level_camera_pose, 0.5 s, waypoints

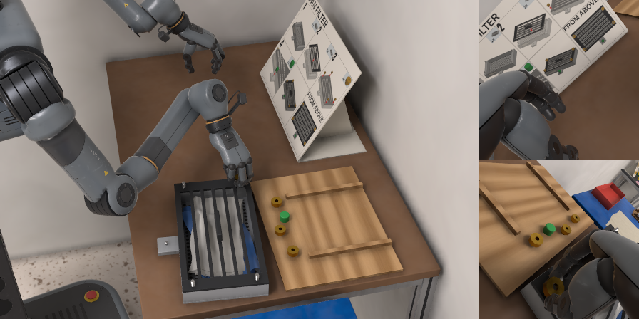R -13 1245 1350, 1 100 3, 50 2 -86, 14, tips 17 28 123, 25 63 125, 6 56 124, -14 43 56. L -111 1152 1694, -2 100 1, -99 -2 -11, 46, tips 17 -16 124, 26 -78 125, 6 -78 125, -15 -78 121. Base. Camera 1307, -1 66 75, 100 1 0
R497811587501600503550502414014t500500500i500500500m500500500r500500500 L472788673498600501401498489046t500500500i500500500m500500500r500500500 B500500500

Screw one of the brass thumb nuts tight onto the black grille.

R497809588500600502581501442019t499497500i500502500m500503500 L472788674498600501401498489046t500501500m500500499
